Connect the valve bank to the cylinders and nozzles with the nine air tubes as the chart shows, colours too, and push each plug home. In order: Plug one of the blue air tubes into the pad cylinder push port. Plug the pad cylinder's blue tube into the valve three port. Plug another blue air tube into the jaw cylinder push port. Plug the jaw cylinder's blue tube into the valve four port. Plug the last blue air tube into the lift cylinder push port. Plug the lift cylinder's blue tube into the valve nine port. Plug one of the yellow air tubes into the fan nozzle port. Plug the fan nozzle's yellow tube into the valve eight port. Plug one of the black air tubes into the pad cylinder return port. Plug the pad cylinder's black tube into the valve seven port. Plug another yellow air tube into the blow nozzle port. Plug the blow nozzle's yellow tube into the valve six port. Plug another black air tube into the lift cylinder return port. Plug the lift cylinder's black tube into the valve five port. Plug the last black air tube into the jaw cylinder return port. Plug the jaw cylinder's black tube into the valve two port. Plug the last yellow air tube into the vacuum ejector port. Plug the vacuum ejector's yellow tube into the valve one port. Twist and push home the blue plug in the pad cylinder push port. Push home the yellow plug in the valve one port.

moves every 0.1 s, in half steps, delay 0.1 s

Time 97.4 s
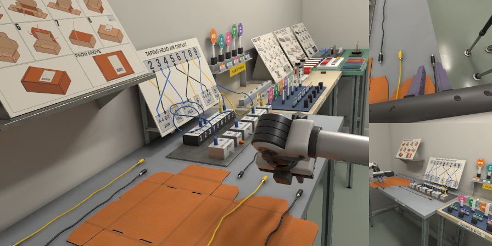C517 R554597434536571560586499449021e614557357

hold
R504510507500502500500
R511524515501504502500
R518542527501506502500
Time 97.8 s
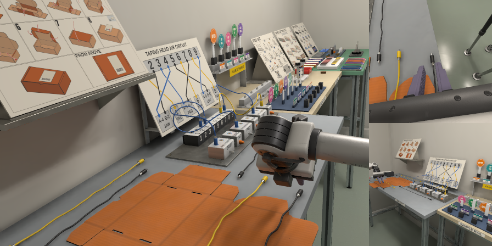C517 R555599435537571560585500448021e614559357

R524552533500506500500
R524552533
R517542525500504500500
R509528516
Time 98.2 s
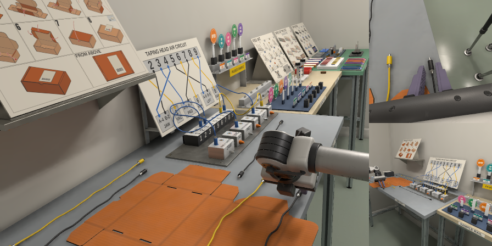C517 R560610442539571559583500444021e614564359

R505518509
R502508503
hold
R501504502500500500479
hold
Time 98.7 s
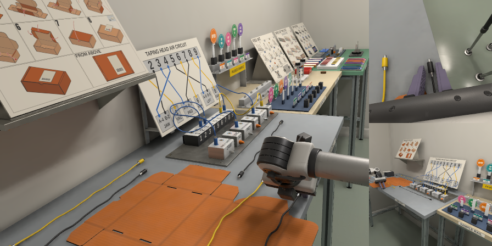C517 R560611443539571559583500444021e614565360

hold
hold
hold
hold
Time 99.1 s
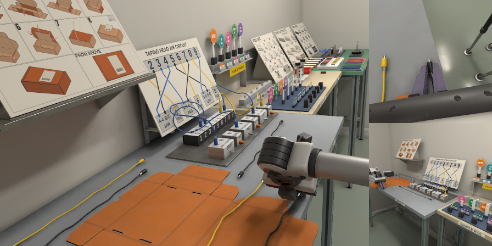C517 R560611443540571558583500444011e614565360

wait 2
R498492501
R498478501
R495450503501502502500
R490426506500506500500
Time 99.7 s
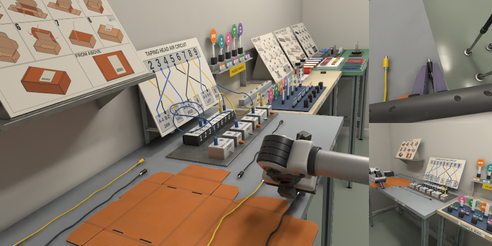C517 R559606443539571559583501444011e613563359

R483402510498510501500
R476388514498516501500
R472380516497520502500
R470378520497524502500
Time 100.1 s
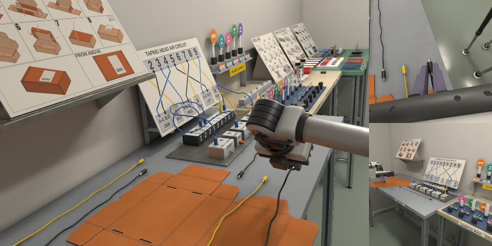C517 R555587445543572554578500437011e603551362

R471380522498524504500
R477388528499524503500
R494410545498522504500e448438542
R512434565497522502500e451450547
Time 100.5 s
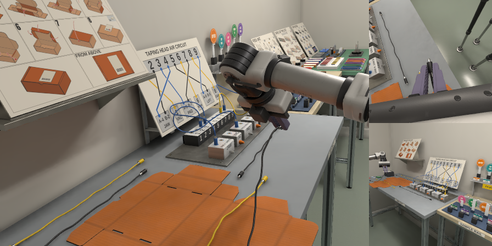C517 R550563450550574545566501425011e590537370

R536462585497524502500e457466546
R552482601498524504500
R563496611498524504500
R565500615499522503500
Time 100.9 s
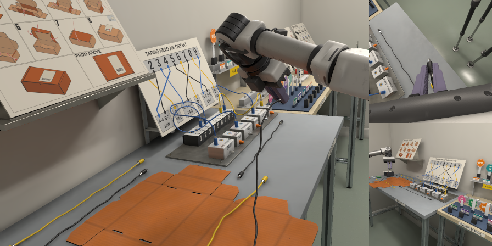C517 R560556472555577533551500414011e581531381

R566502617499522503500
R566500617500522504500e451486587
R566498617500524504500e453480597
R565500615500524504500e458478603
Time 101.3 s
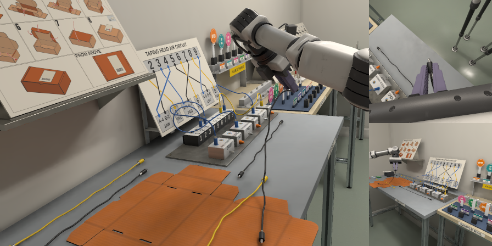C517 R572556493557578524538500407011e571529399

R562502614499522505500e463480612
R556504611499522510500
R536512604496522521500
R511526593495520535500
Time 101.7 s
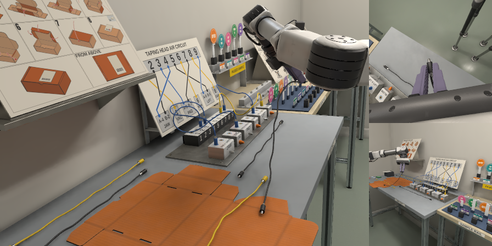C517 R584557516556582513521501402011e564524423

R480540581494520552500
R455550570494520569500
R438556564495518579500
R431560561499518582500
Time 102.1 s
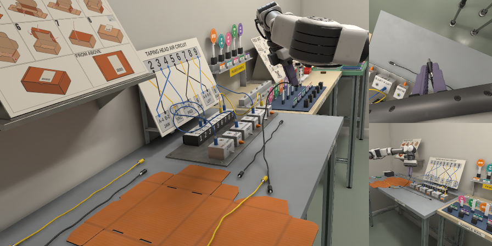C517 R580565533521598502506501400011e566513442

R430562559502518582500
R430562559504518581500
R432562558505518580500
R432560554507518575500
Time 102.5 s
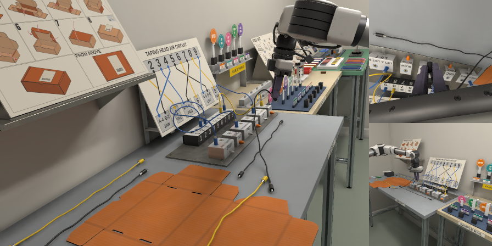C517 R566578545465594504492501400011e570507457

R431554545509516562500
R432546535507512544500
R434538522505506525500
R441528514503502512500
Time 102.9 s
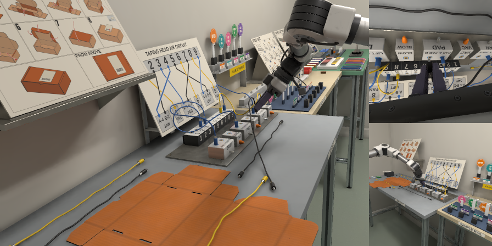C517 R553588554433573513481501402011e571511465

R455520506
R470510504
R484506500
R495502499
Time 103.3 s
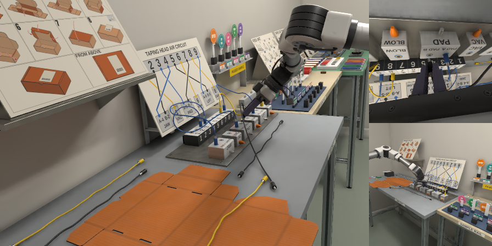C517 R544592556431571514481501402011e571513466

hold
hold
hold
R493506500499500503500
R489512502499500505500
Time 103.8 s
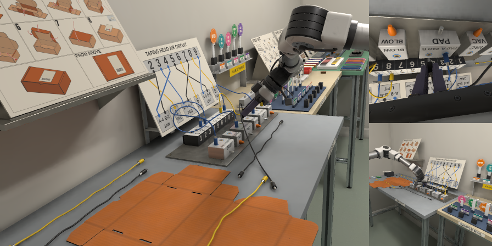C517 R543593556430570514481500402011e571514466

R491520501500500504500
R496524500
R497526499
R500528500
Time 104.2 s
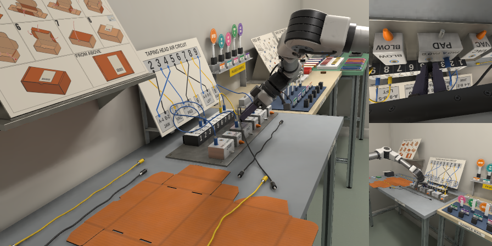C517 R543596556428568514481500402011e571516467

R500530500
R499532498
hold
R499522498
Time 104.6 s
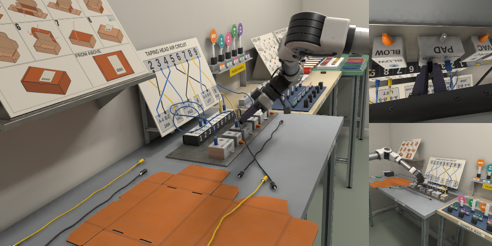C517 R543598556427567515481501402011e571517468

R499510498
R499498498
R501496497498500497500
hold
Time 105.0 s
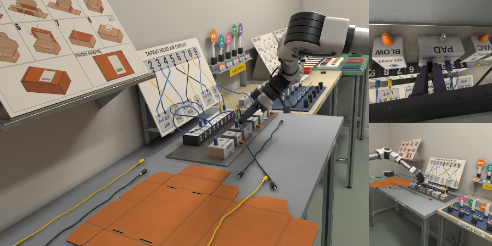C517 R542598556429569514481500402011e571517467

hold
R502498499500500500500
hold
hold
hold
R500500500
hold
hold
hold
R500500500500500500511
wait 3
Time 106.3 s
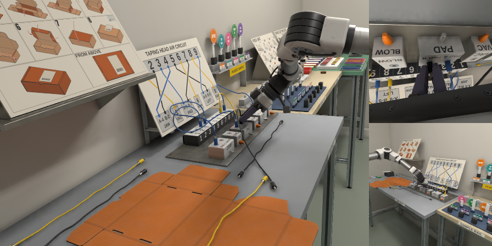C517 R542598556429569514480500402011e571517467

hold
hold
R502498499
R510488497
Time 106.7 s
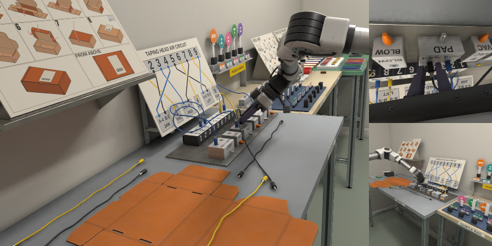C517 R543597556429569514480500402022e571517467

R519476496
R533458492498498497500
R547440489498498492500
R555424484497498488500e506456478
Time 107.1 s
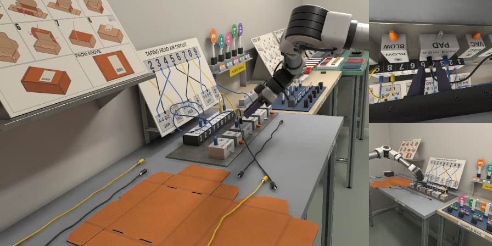C517 R550587554431571513481500402022e571511465

R557420474496492486500e497476471
R545434450496478486500e493488469
R528458426499464487500
R508486395500446488500
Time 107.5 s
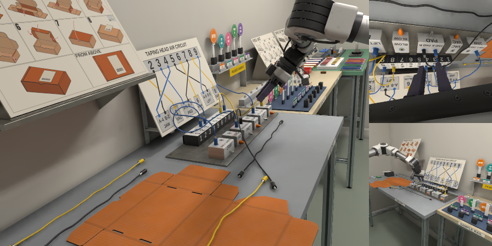C517 R558576545437577504495500400022e571506459

R494506374499432491500
R485520363499424491500
R484522361502422492500
R482522362502422492500e492498431
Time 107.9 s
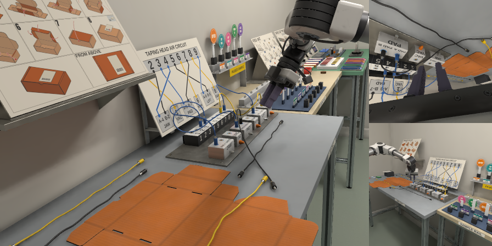C517 R556578519447581475544501410022e568506447

R483522364503424494500e495496424
R481522365503426494500
R481522368504428495500
R480522370504430495500
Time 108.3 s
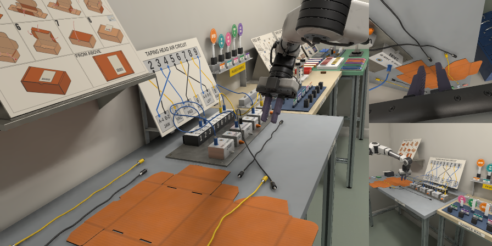C517 R552583491470584455583500444022e568506430

R482522374505434497500
R483528380505444497500
R486534392503456498500
R489540414502472499500
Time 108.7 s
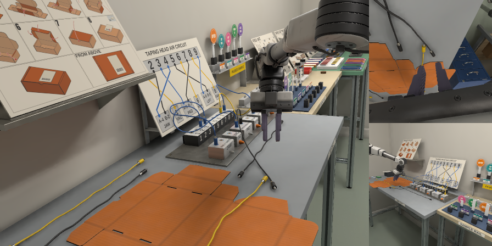C517 R549588466491586450598500482022e570509410

R490538436500486500500
R496530458
R498520476500498500500
R498510489
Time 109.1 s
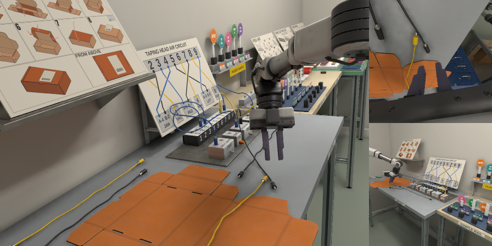C517 R548595456494586450599500488022e572511403

hold
hold
R500502500
R500512500493498500500
R497524499485496502500
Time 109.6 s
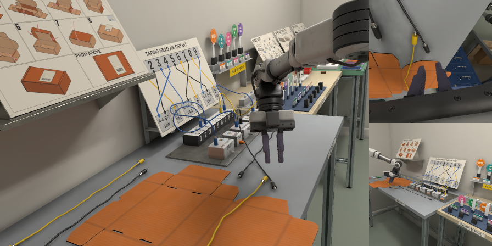C517 R547596455494586450599500489022e572512404

R495544499473494502500
R496558498467492503500e469534578
R496558498471492503500e475524577
R496546498480494502500e485516557
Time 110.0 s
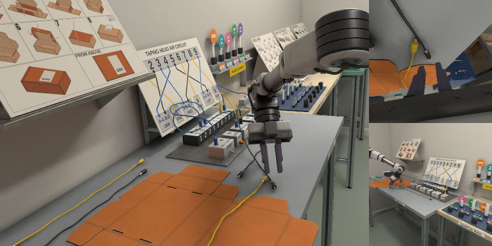C517 R547605455496575434600500493022e566517418

R499530498491496501500
R502516499
R500506500500500500500
R500504500
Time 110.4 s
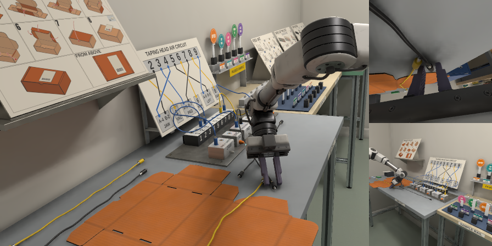C517 R546610455497571429600500496022e565519422

hold
R500504500502500499478
hold
hold
hold
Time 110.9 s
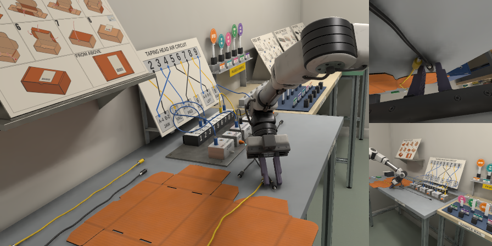C517 R546610455497571429600500496011e565519422

hold
hold
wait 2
R502494499
R501480502
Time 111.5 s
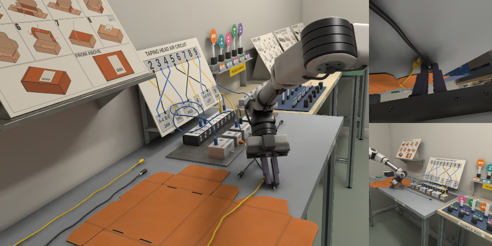C517 R546610455497571429600500496010e565519421

R497458515507500500500
R493444532513498499500
R488432558522496499500
R482428580532494500500
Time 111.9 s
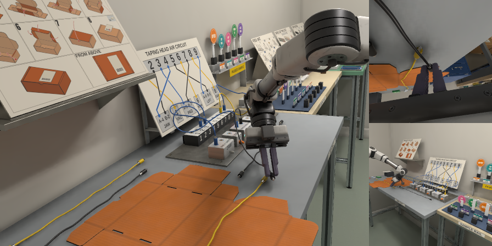C517 R545601459498575434600500497010e567513420

R479426598539494500500
R477426606544492500500
R476426614547492501500
R474426615546492503500
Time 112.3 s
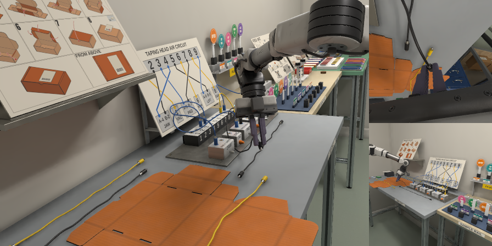C517 R540584483501592462600500503010e568509421

R474424615546492503500
R474426615546490503500
R475432616549490504500
R477442620547492505500
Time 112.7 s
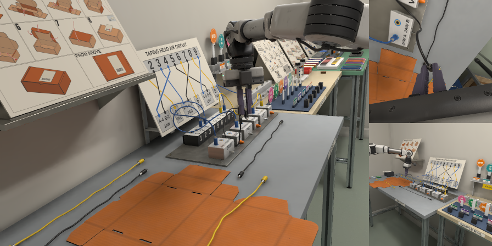C517 R535569507501600494600500509010e567508425

R479458623548492507500
R482472631548492507500
R484486635549492508500
R486496638549490508500
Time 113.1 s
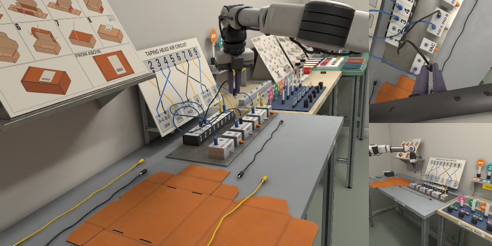C517 R532562530497597523599500514010e566513432

R486500638549490508500
R485502636547492509500
R485510629546492510500
R488520618541492511500
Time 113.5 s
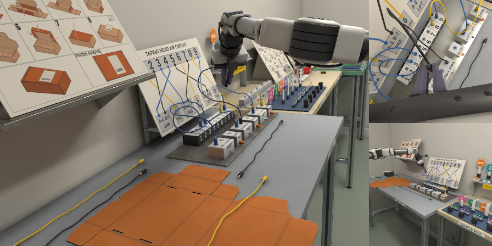C517 R529562558489584553598500520010e564521442

R490540594530494508500
R491560568522496506500
R494576541
R496578521504498502500
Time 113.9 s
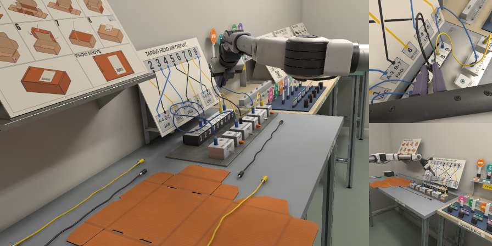C517 R527571576483571568597500524010e564531450

R499562510
R500542504
R499520503
R500508500500500500500
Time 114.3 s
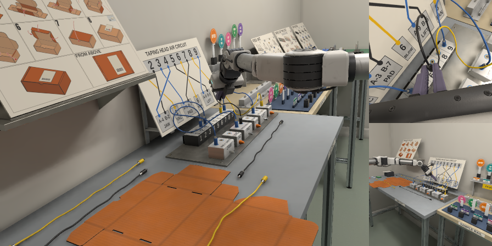C517 R527582578482571568597501524010e564536451

hold
hold
hold
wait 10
R495506515502500499500
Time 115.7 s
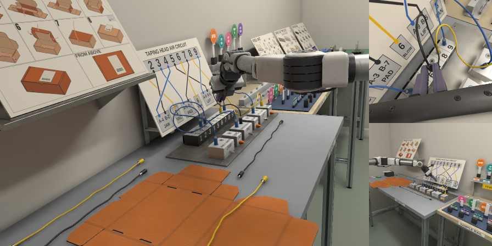C517 R527582578482571569597501524010e564536451

R490514531
R488524547503500501500
R486530552
R490542538503500501500
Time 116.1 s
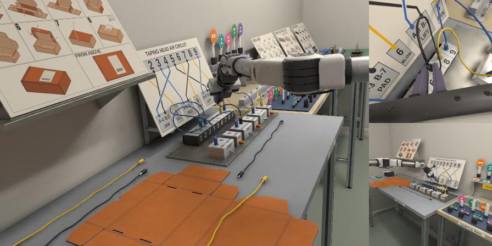C517 R525587587483570570597500524010e566540460

R495550519
R498550504
R497540499
R499534498
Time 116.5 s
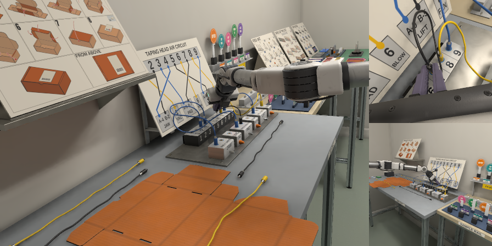C517 R524596589483569570597500524010e568546464

R500530500
R500532500
R499534498
hold
